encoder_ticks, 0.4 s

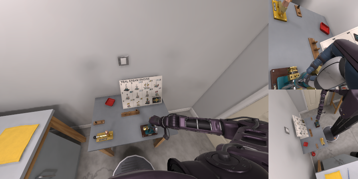R joints 29 69 -79 120 29 -28 27, 325 -177 190, -1 0 -100, 69 72 -1, 0, tips 13 29 104, 15 45 105, 5 37 57, -8 35 50, -18 34 46. Torso joints 871. Base. Camera 124 -15 830, 66 -11 -75, -17 -99 0
2381,2829,1149,3413,2373,1725,2352,0,13,29,104,15,45,105,5,37,57,-8,35,50,-18,34,46,871,0,0,2048

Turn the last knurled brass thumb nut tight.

2345,2829,1187,3417,2312,1710,2419,0,13,33,103,14,43,104,5,37,57,-8,35,51,-18,34,46,871,0,0,2048
